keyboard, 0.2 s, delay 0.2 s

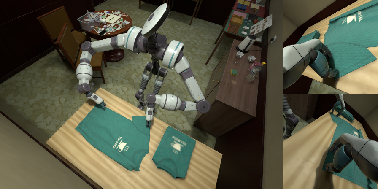R -370 1189 667, -2 100 0, 86 2 -50, 56, tips 21 19 153, 30 96 154, 6 96 155. L 112 1187 504, 1 100 0, -4 0 100, 56, tips 21 -19 153, 30 -96 154, 6 -96 154. Base. Camera 2012, 4 83 56, 100 -5 0

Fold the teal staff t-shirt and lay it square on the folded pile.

R> f2 x1 L> f2
